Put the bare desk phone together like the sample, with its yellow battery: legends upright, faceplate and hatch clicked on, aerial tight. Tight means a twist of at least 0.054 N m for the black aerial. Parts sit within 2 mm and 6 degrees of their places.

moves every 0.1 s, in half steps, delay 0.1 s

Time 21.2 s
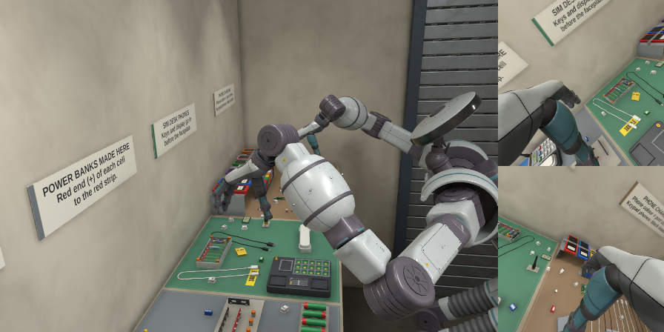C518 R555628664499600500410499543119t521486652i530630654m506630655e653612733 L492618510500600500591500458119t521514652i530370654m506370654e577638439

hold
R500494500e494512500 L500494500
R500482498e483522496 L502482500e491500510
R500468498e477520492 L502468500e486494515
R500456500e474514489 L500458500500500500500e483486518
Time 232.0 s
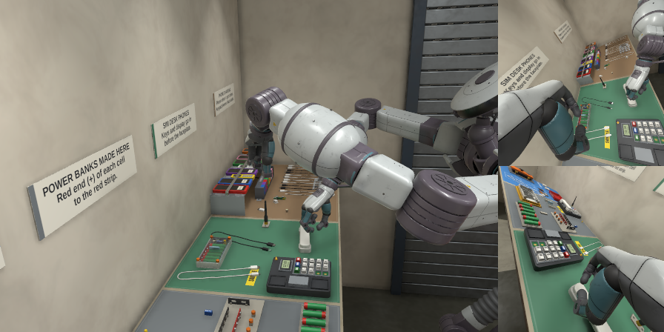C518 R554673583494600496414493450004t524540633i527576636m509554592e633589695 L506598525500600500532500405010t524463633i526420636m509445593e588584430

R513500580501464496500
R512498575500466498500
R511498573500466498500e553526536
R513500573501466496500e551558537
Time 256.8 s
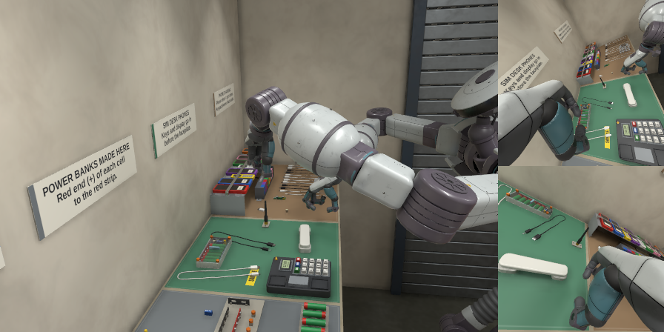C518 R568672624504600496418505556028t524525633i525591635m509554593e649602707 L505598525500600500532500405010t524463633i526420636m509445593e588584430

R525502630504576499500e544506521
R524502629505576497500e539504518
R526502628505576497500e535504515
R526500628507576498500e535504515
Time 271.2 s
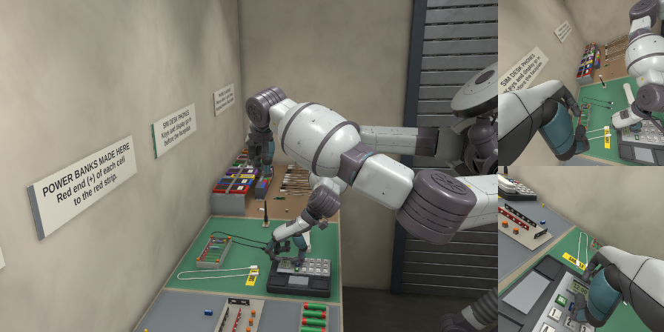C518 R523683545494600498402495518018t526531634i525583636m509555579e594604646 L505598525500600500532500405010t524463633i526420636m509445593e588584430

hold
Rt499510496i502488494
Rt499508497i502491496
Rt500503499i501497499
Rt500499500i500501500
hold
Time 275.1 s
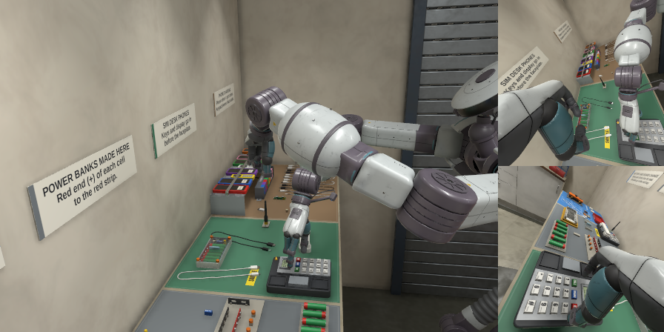C518 R533674541499600500451499413054t522507653i521609655m508554593e602601661 L505598525500600500532500405010t524463633i526420636m509445593e588583430

R509504496499464498500e496530493
R507502498499476498500
R504500499500488498500
hold
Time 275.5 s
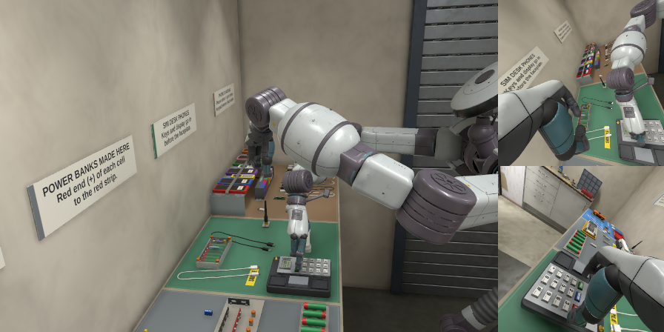C518 R535675541500600498478498402054t521507653i521609655m508554593e601609660 L505598525500600500532500405010t524463633i526420636m509445593e588584430

R500500500500500500500
hold
R500502500
R501510502
R501518504
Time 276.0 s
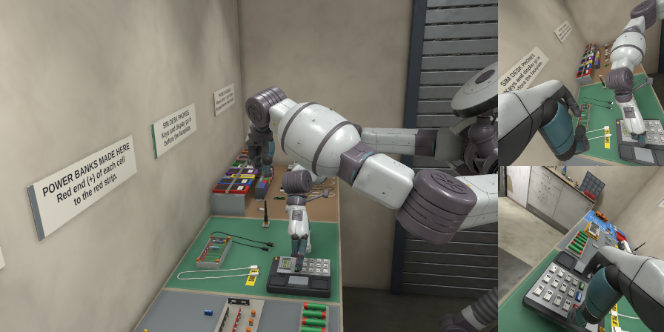C518 R536676541500600499479499402054t521507653i521609655m508554593e601609660 L505598525500600500532500405010t524463633i526420636m509445593e588584430

R501518504498498500500
R500512502
R500510500500500500500
R500506498
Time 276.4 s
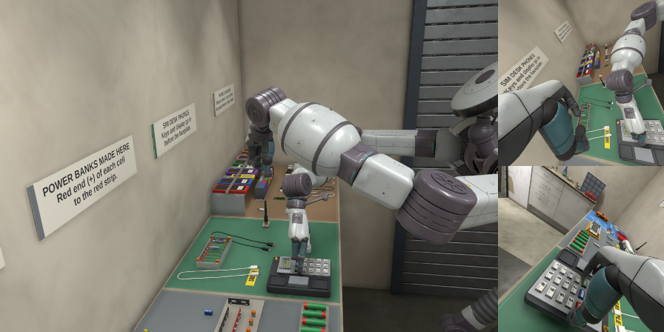C518 R536679542500600498480498402054t521507653i521609655m508554593e601612660 L505598525500600500532500405010t524463633i526420636m509445593e588584430

R500506500
R500506500
R500508500
R500510500
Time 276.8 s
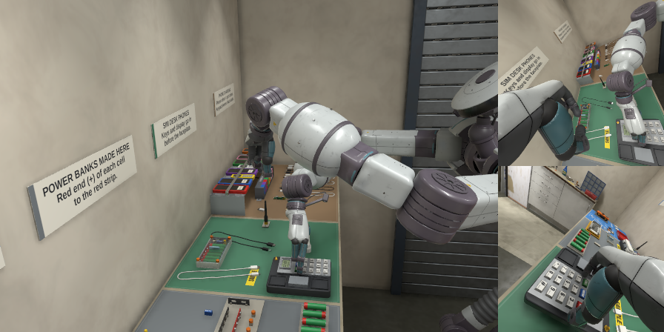C518 R536680541500600498480498402054t521507653i521609655m508554593e601612660 L506598525500600500532500405010t524463633i526420636m509445593e588584430

R500512500
R500514500
R500516502t500501500
R500520502
R500522502
R500522500
Rt501502500i501499500
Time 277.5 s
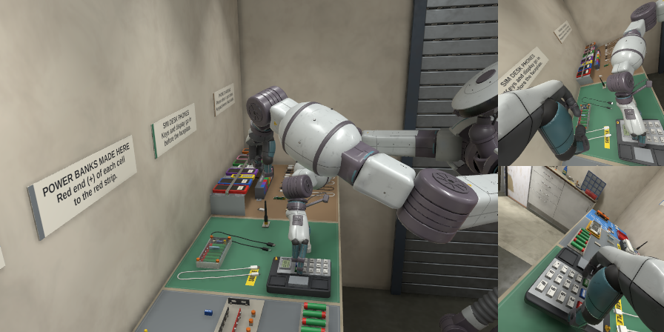C518 R536680541499600499479498402055t521506653i521609654m508554593e601613660 L506597525500600500532500405010t524463633i526420636m509445593e588584430

R500522502
Re500504500
hold
hold
R500524500
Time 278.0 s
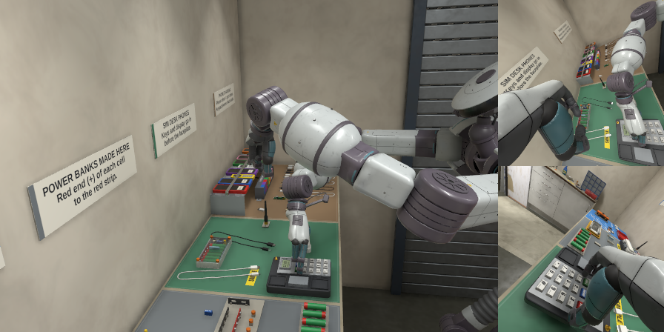C518 R536680541499600498479498402055t521507653i521610654m508554593e601612660 L506597525500600500532500405010t524463633i526420636m509445593e588584430

R500526500t502502501i501498501
R500528502t502503501
R500530502
R500534502
R500534500i501497501
hold
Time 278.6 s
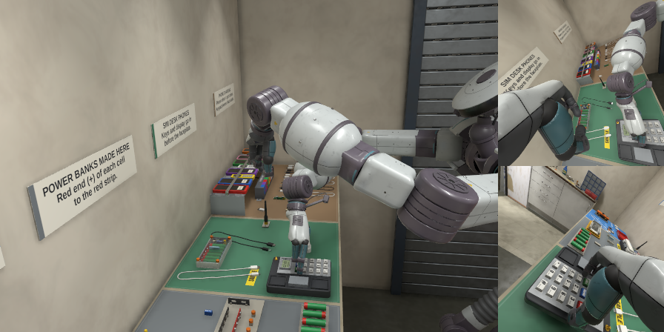C518 R536681541499600499479498402055t521506653i521610655m508554593e601612660 L506597525499600500532500405010t524463633i526420636m509445593e588584430

Rt502504501
Ri500499500
Rt501507500i500495500m500500498
R500532502t501510500i501493500m501500497
R500516502t501507501i501495501
R498500501t501502501i501499501m500500501
R498488501t501498500i500501500
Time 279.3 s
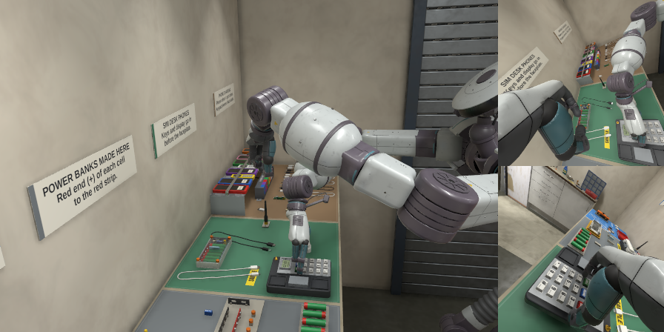C518 R536680542500600499479499402054t521508653i521609655m509554590e601612660 L506598525500600500532500405010t524463633i526420636m509445593e588584430

R500478500i500502500
R500466500498500500500t500497500e500480502
R500462500t500499500
R500476500
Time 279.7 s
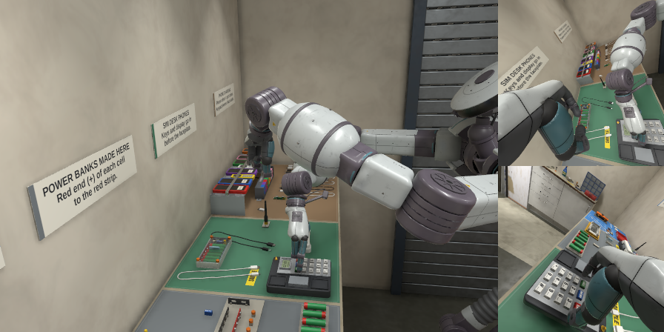C518 R536675542500600498480498402057t521505653i521611655m508554592e601609661 L506598525500600500532500405010t524463633i526420636m509445593e588584430

hold
hold
hold
hold
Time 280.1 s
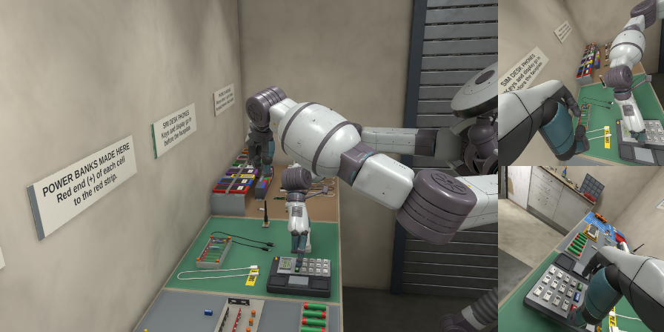C518 R536673542500600498480498402057t521505653i521611655m508554592e601608661 L505598525500600500532500405010t524463633i526420636m509445593e588584430

Rt500499500i500501500
Rt500495501i500506500
R500500500t500489500i500512499
Rt500484499i500516498
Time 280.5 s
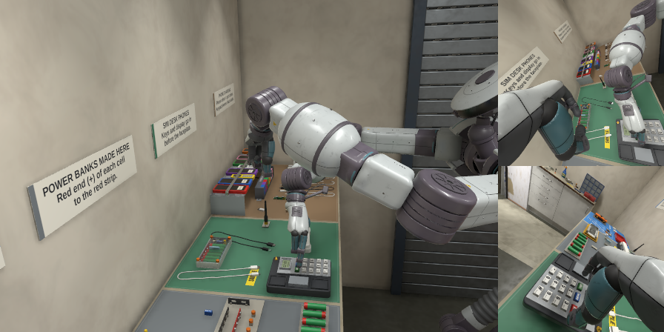C518 R536673542500600498480498402065t521500654i521617655m508554592e601608661 L506598525500600500532500405010t524463633i526420636m509445593e588584430

Rt500486498i500513498
hold
hold
hold
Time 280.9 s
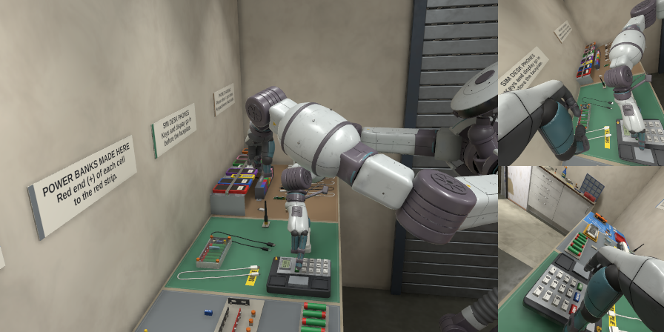C518 R536673542500600498480498402084t521487652i521628653m508554592e601608661 L506598525500600500532500405010t524463633i526420636m509445593e588584430

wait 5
R503496521500516500500t500507502i500498501
R507490545500534500500t500510501i500495501
R510484566502550500500t500513501i500492501e540442562
R514484578502560500500t500512500i500490500
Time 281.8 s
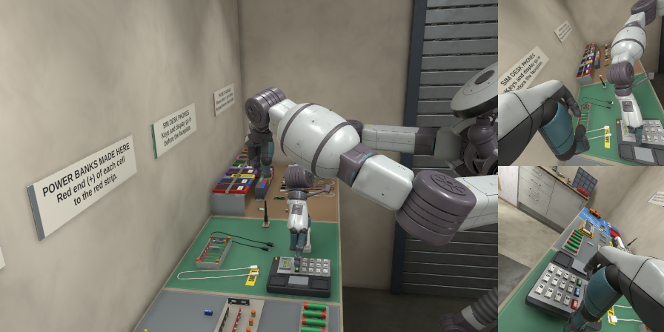C518 R537671548500600498463498407074t521494653i521624654m508554592e607601669 L505598525500600500532500405010t524463633i526420636m509445593e588584430

R516488584500566498500t500511500i500490500e554472571
R516496586500568498500t500511500i500490500e553498567
R511500587502570499500t500511500i500490500
R511502587502570499500t500511500i500489500
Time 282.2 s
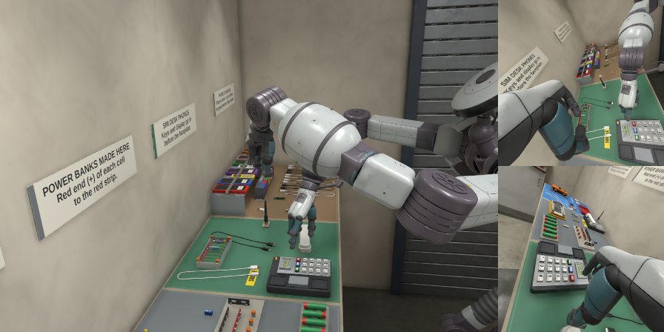C518 R540669564500600499427499431057t521506653i521613654m508554592e616597680 L506598525500600500532500405010t524463633i526420636m509445593e588584430

R513504588502570499500t500504500i500489500
R514506586502568500500t500503500i500494500e533504533
R513514580502562499500t500502500i500496500e522504520
R512522569502554499500t500503500i500497500e514510512
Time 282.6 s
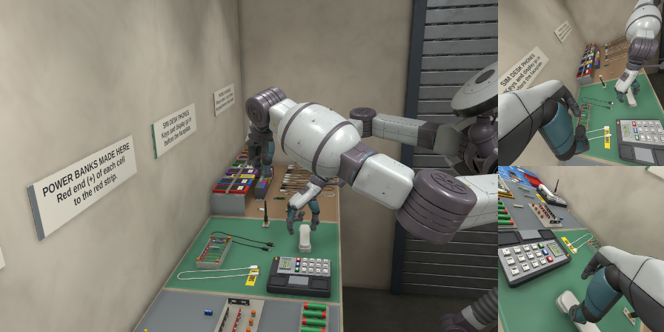C518 R543670583500600499403499477042t521515653i521600654m508554592e625598690 L506598525500600500532500405010t524463633i526420636m509445593e588584430

R508524551502542499500t500499500i500499500
R505520536502530499500t500499500
R503514519502516499500t500501500
R500506506502506499500
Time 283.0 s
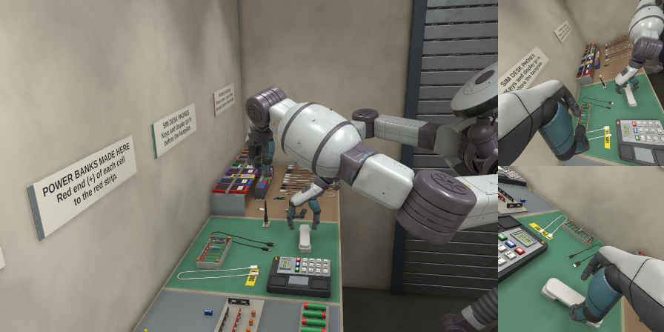C518 R545674595500600499400500510040t521516653i521598654m508554592e628601693 L505598525500600500532500405010t524463633i526420636m509445593e588584430

hold
hold
R506518501502502500500
R511536505
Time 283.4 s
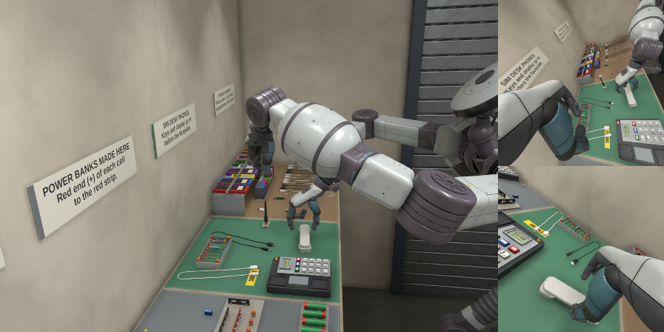C518 R545675596500600499401500513039t521517653i521599654m508554592e628601693 L505598525500600500532500405010t524463633i526420636m509445593e588584430

R511540505502502500500e500518500
R503530503e497508497
R500520498
R500514498
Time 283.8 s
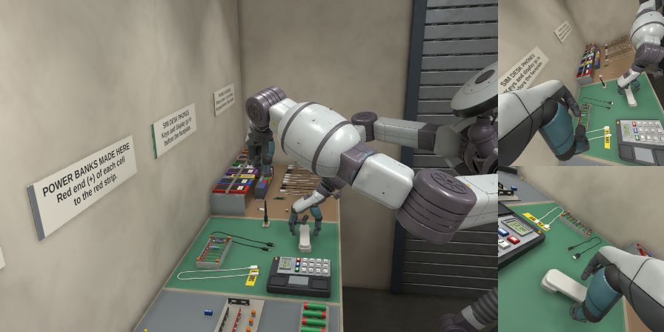C518 R546682597500600501401500514039t521517653i521599654m508554592e628604692 L505598525500600500532500405010t524463633i526420636m509445593e588584430

R500506500
hold
hold
hold
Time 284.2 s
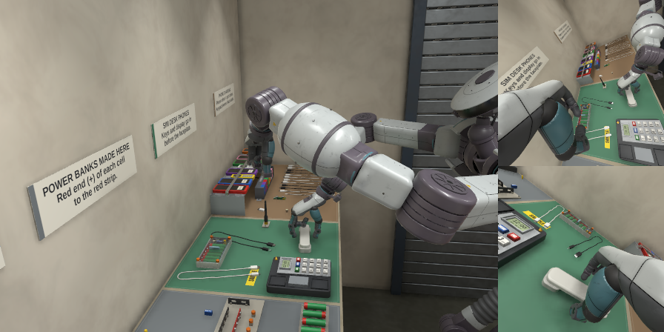C518 R546684597500600501401500514039t521517653i521599654m508554592e627605692 L505598525500600500532500405010t524463633i526420636m509445593e588584430

Rt500501500i500498500
Rt500505500i500495500
hold
Ri500495500
Rt500504500i500495500
hold
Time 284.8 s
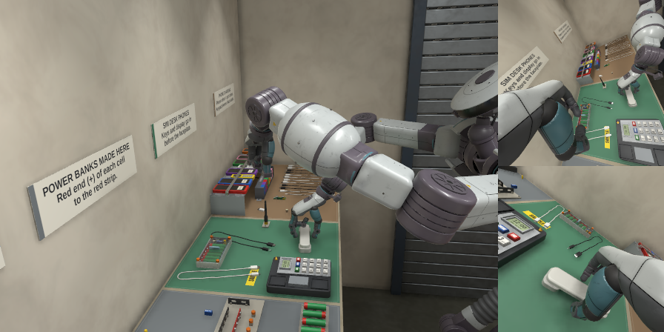C518 R546684597500600501401500514032t521522653i522594655m508554592e627605692 L505598525500600500532500405010t524463633i526420636m509445593e588584430

Rt500504500i500495500
Rt500504500i500495500
Rt500504500
Rt500504500i500495500
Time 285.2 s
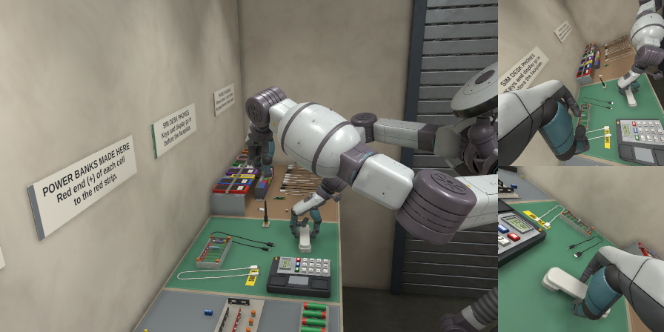C518 R546684597500600501401500514025t521526653i522588655m508554592e627605692 L505598525500600500532500405010t524463633i526420636m509445593e588584430

Rt500504500i500495500
Rt500504500i501495500
Rt500500499i500499500
Rt501506499i501494499m500500499
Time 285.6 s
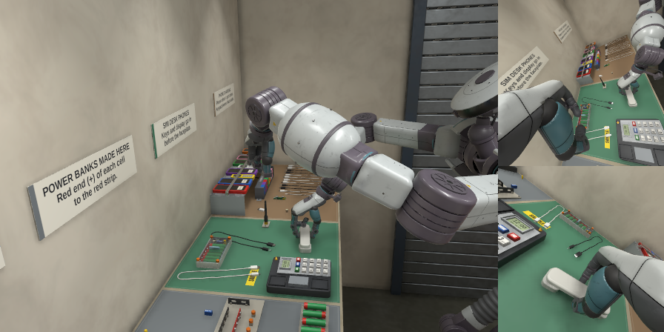C518 R546684597500600501401500514020t521529653i523585655m508554592e627605692 L505598525500600500532500405010t524463633i526420636m509445593e588584430

Rt501513497i502487497m500500496
Rt501518496i502483495
Rm500500496
Rt501518496i502483495m500500496
Rt502518496m500500496
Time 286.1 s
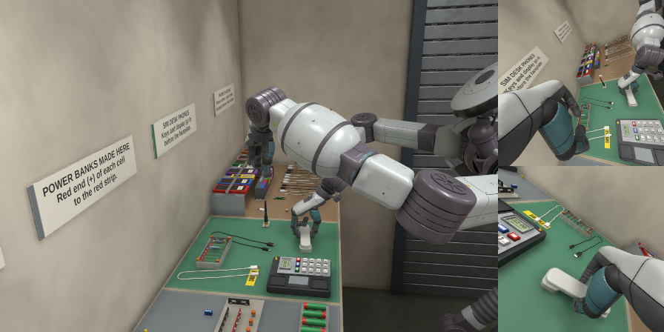C518 R546684597500600501401500514018t521530653i523583654m508554588e627605692 L505598525500600500532500405010t524463633i526420636m509445593e588584430

Rm500500496
Rm500500496
R500498500
R500488500m500500496
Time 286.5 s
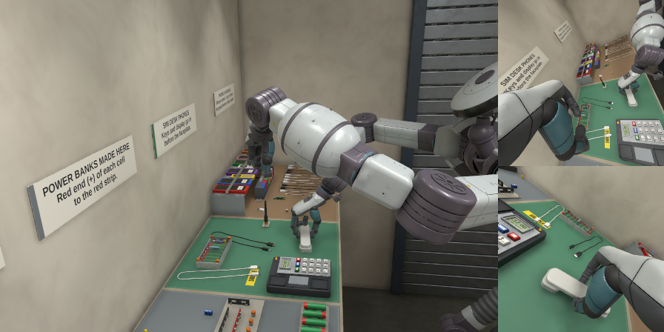C518 R546684597500600501401500514018t521530653i523583654m508554583e627605692 L505598525500600500532500405010t524463633i526420636m509445593e588584430

R499474496500498500500
R497458481500490500500
R492446459500478500500m500502498e487468486
R484440424498458500500e474464473
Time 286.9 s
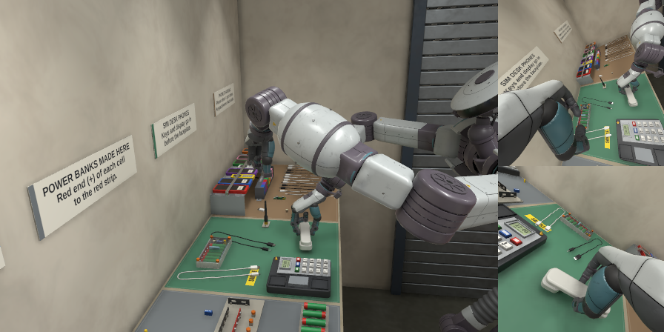C518 R546678594500600501400500509018t521530653i523583654m508554579e626601691 L505598525500600500532500405010t524463633i526420636m509445593e588584430

R479444392499442498500e459464457
R475460376498432500500e449476446
R473474368498428500500e444484437
R475492366498426500500e438498425
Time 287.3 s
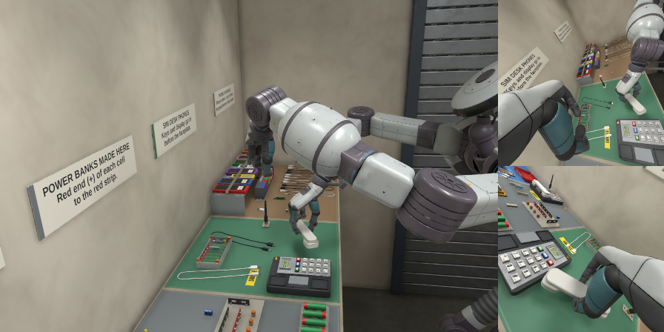C518 R542668574500600501404500471019t521530653i523583654m508556578e619595683 L506597525499600500532500405010t524463633i526420636m509445593e588584430

R472492365496426501500e438506419
R477504369496428499500e436526410
R474502372498430501500e438534402
R476508383498436501500e444542400
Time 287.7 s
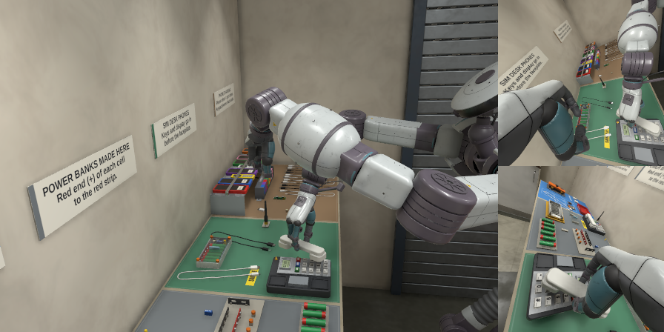C518 R535666542501600501439501421019t521530653i523583654m508556578e601598660 L505598525500600500532500405010t524463633i526420636m509445593e588584430

R480522396496444499500e454556404
R487520420496456499500e466552421
R493518447498470501500e477540443
R495508472500484502500e489520468
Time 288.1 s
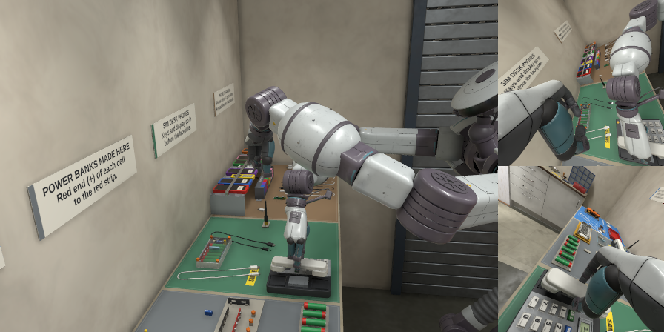C518 R531670521501600500473500404019t521530653i523583654m508556578e593609642 L505598525500600500532500405010t524463633i526420636m509445593e588584430

hold
hold
hold
hold
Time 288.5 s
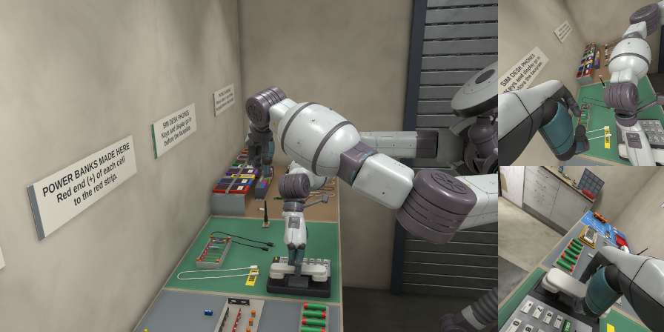C518 R531671519500600500478500403019t521530653i523583654m508556578e592609641 L506598525500600500532500405010t524463633i526420636m509445593e588584430

R500504500
R502508500
R504510501
R502510500501498502500
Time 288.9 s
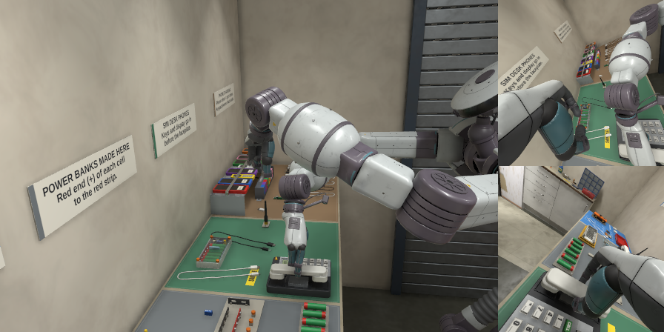C518 R531672519500600500478500403019t521530653i523583654m508556578e592610641 L505598525500600500532500405010t524463633i526420636m509445593e588584430

R502510500
R502510500
R500512500
R500510500
